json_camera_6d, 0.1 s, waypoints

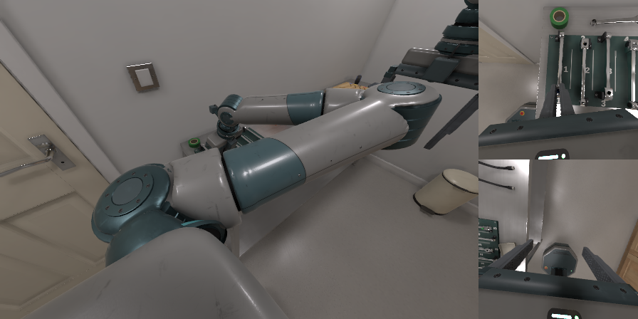R 396 -76 403, 0 73 68, 59 55 -59, 128. L -85 -3 663, -25 52 81, 68 -51 54, 8. Camera 516, 0 -73 -69
{"right": {"position": [0.396, -0.076, 0.403], "rotation": [0.806, -0.406, 0.430, 0.592, 0.551, -0.589], "gripper": 0.128}, "left": {"position": [-0.085, -0.003, 0.663], "rotation": [-0.692, -0.686, 0.224, 0.676, -0.506, 0.536], "gripper": 0.008}}

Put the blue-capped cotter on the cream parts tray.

{"right": {"position": [0.396, -0.076, 0.403], "rotation": [0.806, -0.407, 0.430, 0.592, 0.551, -0.588], "gripper": 0.128}, "left": {"position": [-0.085, -0.014, 0.653], "rotation": [-0.692, -0.686, 0.225, 0.676, -0.506, 0.536], "gripper": 0.000}}
